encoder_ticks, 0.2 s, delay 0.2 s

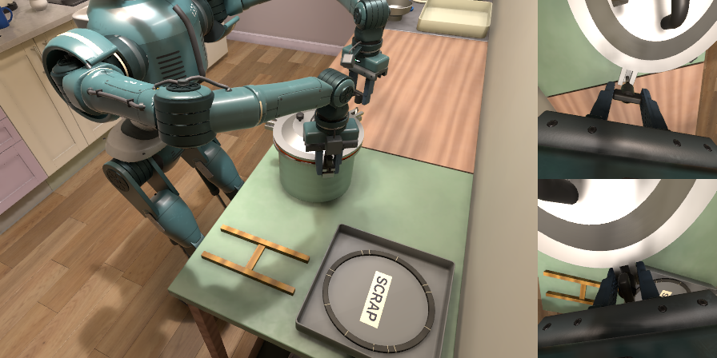R joints 98 15 -106 81 -80 78 124, 503 -40 920, 1 -1 -100, 87 50 0, 29. L joints 101 40 -100 91 99 -88 114, 503 196 979, -1 1 -100, -90 44 1, 38. Torso joints 376. Base. Camera 671 -633 1486, -34 63 -70, 90 44 -5
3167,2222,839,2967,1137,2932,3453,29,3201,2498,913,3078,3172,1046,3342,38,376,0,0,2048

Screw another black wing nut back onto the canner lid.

3167,2221,839,2966,1138,2933,3452,0,3179,2499,907,3085,3155,1066,3346,29,375,0,0,2048
